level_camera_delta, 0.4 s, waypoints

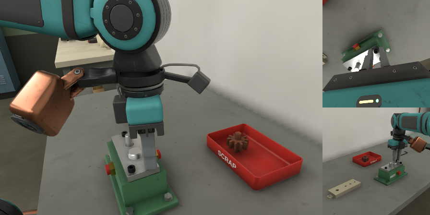R -35 231 305, 0 100 -1, 10 0 -99, 19. Camera 323, -3 42 91, 100 7 0

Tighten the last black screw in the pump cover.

R501500500500387500500
